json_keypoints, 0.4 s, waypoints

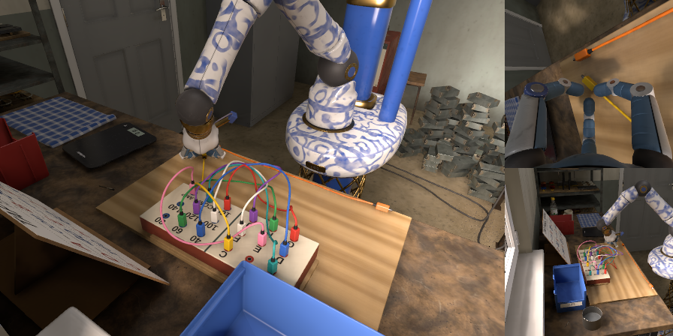R 383 -233 42, -50 -36 -79, 64 46 -61, 17, tips 0 -17 133, 14 9 133, -14 8 132. Base. Camera 968 263 521, -71 -41 -58, -52 85 3
{"arm": {"points": [442.9, -190.7, 136.8, 370.9, -242.0, 53.5, 394.6, -224.9, 30.7], "thumb": [0.0, -16.7, 132.7], "index": [14.0, 8.7, 132.5], "middle": [-14.0, 8.5, 132.3]}, "base": [0.0, 0.0, 0.000]}

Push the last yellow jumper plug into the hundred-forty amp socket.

{"arm": {"points": [439.6, -193.1, 115.7, 368.0, -244.5, 32.1, 391.7, -227.4, 9.5], "index": [13.9, 8.7, 132.6], "middle": [-13.9, 8.5, 132.3]}, "base": [0.1, 0.2, 0.000]}
